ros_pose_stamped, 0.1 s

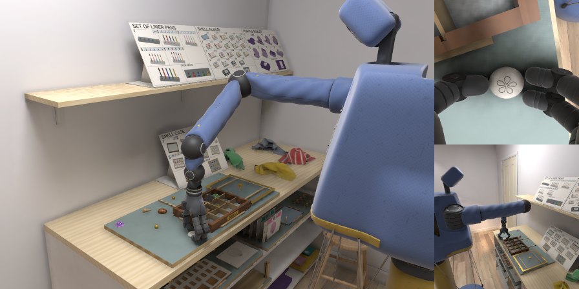R 611 130 20, 0 1 -100, -89 46 0, 40, tips 0 -32 158, 15 30 160, -15 31 160. Base. Camera -80 1105 772, 50 -81 -30, -85 -53 3
pose: {position: {x: 0.6114, y: 0.1296, z: 0.0202}, orientation: {x: -0.520, y: 0.854, z: 0.002, w: 0.002}}
gripper: {position: 0.0403}
thumb: {thumb_x: 0.0000, thumb_y: -0.0322, thumb_z: 0.1584}
index: {index_x: 0.0152, index_y: 0.0305, index_z: 0.1597}
middle: {middle_x: -0.0152, middle_y: 0.0307, middle_z: 0.1597}
base: {forward: 0.0000, left: 0.0000, turn_left: 0.000}

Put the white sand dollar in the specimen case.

pose: {position: {x: 0.6118, y: 0.1294, z: 0.0184}, orientation: {x: -0.520, y: 0.854, z: 0.001, w: 0.003}}
gripper: {position: 0.0397}
thumb: {thumb_x: 0.0000, thumb_y: -0.0301, thumb_z: 0.1584}
index: {index_x: 0.0152, index_y: 0.0291, index_z: 0.1597}
middle: {middle_x: -0.0152, middle_y: 0.0290, middle_z: 0.1600}
